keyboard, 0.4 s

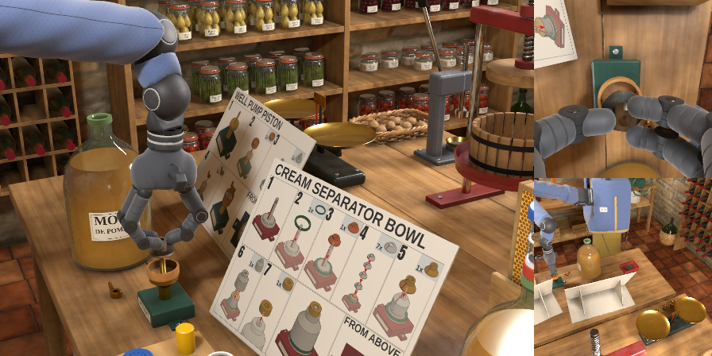R -193 592 1146, -10 99 -4, -92 -11 -39, 9, tips 0 -18 159, 15 13 160, -15 14 160. Base. Camera 729, -1 38 92, 100 2 0

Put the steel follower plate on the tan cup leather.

> f7 k1 x9
